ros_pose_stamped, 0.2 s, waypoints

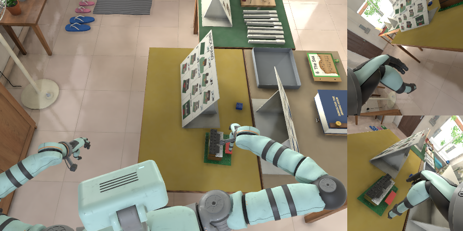R 377 -403 981, -3 10 -99, 95 -31 -6, 61, tips 12 -11 103, 13 89 104, 6 37 63. L 447 201 959, 0 0 -100, -82 57 0, 39, tips 12 -13 104, 18 -65 105, 3 -65 105. Base. Camera -76 -69 2014, 50 -10 -86, -20 -98 0
right_pose: {position: {x: 0.3773, y: -0.4028, z: 0.9814}, orientation: {x: -0.809, y: -0.585, z: -0.018, w: 0.052}}
right_gripper: {position: 0.0610}
right_thumb: {thumb_x: 0.0124, thumb_y: -0.0107, thumb_z: 0.1032}
right_index: {index_x: 0.0128, index_y: 0.0888, index_z: 0.1039}
right_middle: {middle_x: 0.0056, middle_y: 0.0370, middle_z: 0.0628}
left_pose: {position: {x: 0.4472, y: 0.2011, z: 0.9589}, orientation: {x: 0.461, y: -0.887, z: 0.001, w: 0.001}}
left_gripper: {position: 0.0387}
left_thumb: {thumb_x: 0.0124, thumb_y: -0.0135, thumb_z: 0.1041}
left_index: {index_x: 0.0178, index_y: -0.0646, index_z: 0.1050}
left_middle: {middle_x: 0.0032, middle_y: -0.0649, middle_z: 0.1051}
base: {forward: 0.0000, left: 0.0000, turn_left: 0.000}

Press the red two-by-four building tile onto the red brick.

finished: true
